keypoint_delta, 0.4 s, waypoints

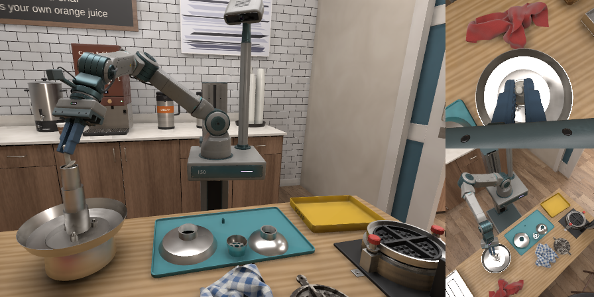R -367 147 548, -16 84 -52, -96 0 28, 9. Camera 1254, 0 25 97, 100 -1 0

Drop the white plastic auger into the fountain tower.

R500521500490499503508499497
